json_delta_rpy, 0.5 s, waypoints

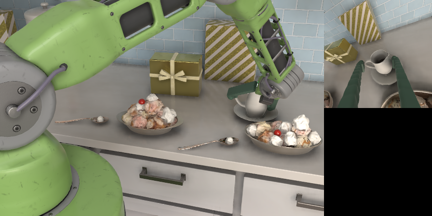R 844 -303 66, 76 27 -59, 14 -96 -26, 115. Camera -303 -364 644, 83 28 -48, 30 -95 -3

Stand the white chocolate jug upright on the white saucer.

{"arm": {"position": {"x": 0.4, "y": -0.3, "z": 0.8}, "rotation": {"roll": 0.0, "pitch": 0.0, "yaw": -0.3}, "grip": 1.00}}
